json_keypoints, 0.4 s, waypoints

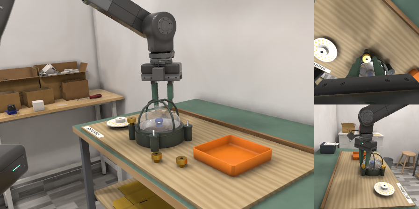R 558 221 91, 0 0 -100, 98 -18 0, 31. Camera 616 -608 298, -9 97 -24, 100 8 -5
{"arm": {"points": [558.3, 221.6, 211.0, 533.2, 225.9, 90.9, 583.7, 216.8, 91.1]}}

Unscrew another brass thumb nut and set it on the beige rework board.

{"arm": {"points": [558.3, 221.4, 213.2, 547.7, 244.7, 93.2, 569.5, 198.2, 93.2]}}
